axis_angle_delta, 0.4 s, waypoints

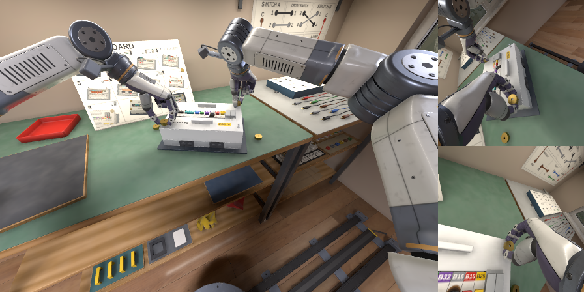R 661 -91 96, 0 -1 -100, 90 -43 0, 19, tips 16 30 125, 23 63 125, 6 64 126, -10 40 64, -21 39 57. L 534 155 95, -1 0 -100, -20 98 1, 18, tips 14 -30 124, 24 -64 125, 6 -64 125, -10 -41 63, -21 -39 57. Base. Head -2 41. Camera 134 -2 335, 75 -3 -66, -4 -100 0

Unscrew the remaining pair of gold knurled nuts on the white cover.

right position: 0.0 -0.1 0.1; rotation: 0.01 0.00 1.00 49.1; gripper: 0.4; thumb: 0.0 1.6 -0.5; index: -0.1 -0.6 -0.2; middle: 0.0 -0.9 -0.3; ring: 0.0 0.0 -0.4; little: 0.1 0.0 -0.3
left position: 0.0 -0.2 0.1; rotation: 0.00 0.00 1.00 48.6; gripper: 0.3; thumb: 0.3 -1.4 -0.4; index: -0.1 0.8 -0.2; middle: -0.1 0.8 -0.3; ring: 0.0 0.0 -0.3; little: 0.1 -0.1 -0.3
base: 0.0 0.0 0.0
